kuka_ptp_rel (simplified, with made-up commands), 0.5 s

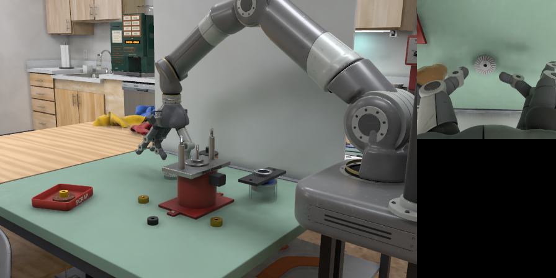R joints 4 47 -4 74 -15 69 -29, 723 -72 61, 0 1 -100, 100 3 0, 65, tips 0 -52 176, 30 122 159, 0 37 165, -30 122 160. Torso joints 687. Camera -218 831 415, 64 -74 -22, -75 -66 1

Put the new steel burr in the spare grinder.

PTP_REL {A1 0.52, A2 0.00, A3 0.19, A4 0.58, A5 0.36, A6 -1.04, A7 -0.52}
GRIP(54.6)
SET_thumb({thumb_x 0.0, thumb_y 5.6, thumb_z -7.9})
SET_index({index_x 0.0, index_y 0.1, index_z -0.3})
SET_middle({middle_x 0.0, middle_y 1.1, middle_z 0.4})
SET_ring({ring_x 0.0, ring_y -0.8, ring_z 0.6})
